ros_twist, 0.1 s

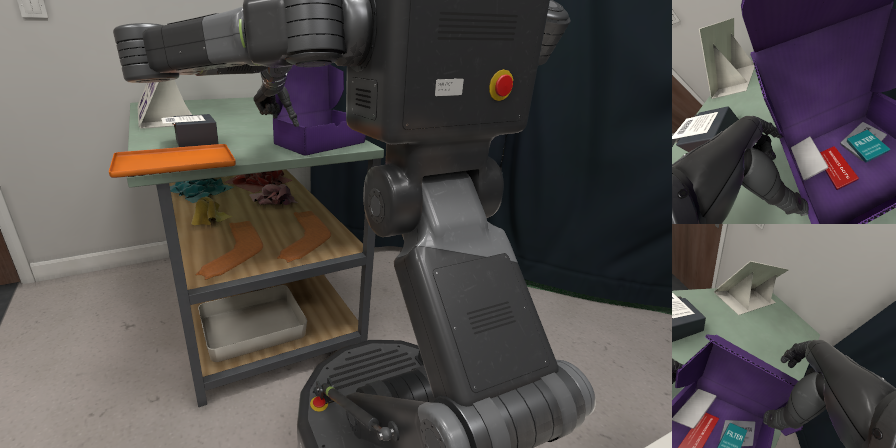R 595 10 1078, 11 12 -99, 95 28 14, 76, tips 15 1 124, 24 93 125, 6 93 125, -10 40 66, -21 39 60. L 512 140 909, 13 -36 -92, -96 -29 -2, 69, tips 15 13 122, 16 -100 125, 6 -44 75, -10 -40 66, -21 -39 59. Base. Camera -611 444 1148, 83 -35 -44, -38 -93 2

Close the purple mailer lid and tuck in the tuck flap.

right_twist: {linear: {x: 0.000, y: 0.000, z: 0.000}, angular: {x: 0.00, y: 0.00, z: 0.00}}
right_gripper: {position: 0.076}
right_thumb: {thumb_x: 0.000, thumb_y: 0.000, thumb_z: 0.000}
right_index: {index_x: 0.000, index_y: 0.000, index_z: 0.000}
right_middle: {middle_x: 0.000, middle_y: 0.000, middle_z: 0.000}
right_ring: {ring_x: 0.000, ring_y: 0.000, ring_z: 0.000}
right_little: {little_x: 0.000, little_y: 0.000, little_z: 0.000}
left_twist: {linear: {x: 0.001, y: 0.003, z: 0.014}, angular: {x: 0.00, y: 0.00, z: 0.00}}
left_gripper: {position: 0.054}
left_thumb: {thumb_x: 0.000, thumb_y: 0.000, thumb_z: 0.000}
left_index: {index_x: 0.000, index_y: 0.000, index_z: 0.000}
left_middle: {middle_x: 0.000, middle_y: 0.000, middle_z: 0.000}
left_ring: {ring_x: 0.000, ring_y: 0.000, ring_z: 0.000}
left_little: {little_x: 0.000, little_y: 0.000, little_z: 0.000}
cmd_vel: {linear: {x: 0.000, y: 0.000}, angular: {z: 0.00}}
